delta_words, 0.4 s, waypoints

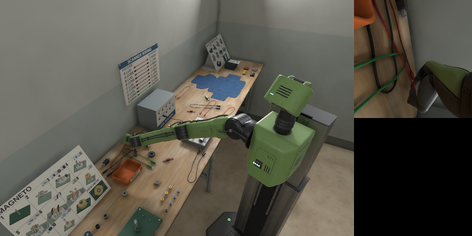R -305 1039 1106, 22 70 68, -95 0 31, 1, tips 18 35 107, 18 57 108, 7 44 66, -10 41 58. Base. Camera 1059, -1 61 79, 100 1 0

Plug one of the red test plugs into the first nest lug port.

R right 1 up 48 tipaway 0 close 1t501508495i502491495m500501497r500502498 B500500500
